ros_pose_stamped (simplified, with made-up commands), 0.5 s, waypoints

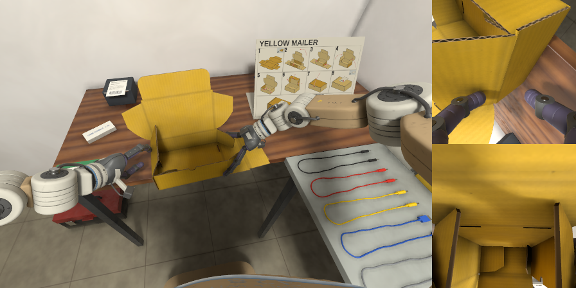R 483 -109 883, 0 79 -61, -100 0 0, 126, tips 0 -84 141, 0 79 144. L 468 135 948, 66 -49 -57, -23 60 -77, 43, tips 0 31 146, 0 -28 147. Base. Camera 95 -14 1411, 63 -12 -76, -19 -98 0
right_pose: {position: {x: 0.4833, y: -0.1087, z: 0.8831}, orientation: {x: -0.633, y: 0.635, z: 0.312, w: 0.313}}
right_gripper: {position: 0.1261}
right_thumb: {thumb_x: 0.0000, thumb_y: -0.0842, thumb_z: 0.1412}
right_index: {index_x: 0.0000, index_y: 0.0791, index_z: 0.1442}
left_pose: {position: {x: 0.4682, y: 0.1346, z: 0.9475}, orientation: {x: -0.255, y: 0.849, z: -0.370, w: 0.277}}
left_gripper: {position: 0.0429}
left_thumb: {thumb_x: 0.0000, thumb_y: 0.0313, thumb_z: 0.1462}
left_index: {index_x: 0.0000, index_y: -0.0282, index_z: 0.1465}
base: {forward: 0.0000, left: 0.0000, turn_left: 0.000}

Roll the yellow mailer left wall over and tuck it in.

right_pose: {position: {x: 0.4833, y: -0.1087, z: 0.8833}, orientation: {x: -0.635, y: 0.635, z: 0.311, w: 0.312}}
right_thumb: {thumb_x: 0.0000, thumb_y: -0.0745, thumb_z: 0.1454}
right_index: {index_x: 0.0000, index_y: 0.0710, index_z: 0.1473}
left_pose: {position: {x: 0.4686, y: 0.1377, z: 0.9471}, orientation: {x: -0.255, y: 0.850, z: -0.369, w: 0.277}}
left_gripper: {position: 0.0447}
left_index: {index_x: 0.0000, index_y: -0.0303, index_z: 0.1464}
base: {forward: -0.0002, left: 0.0000, turn_left: 0.000}
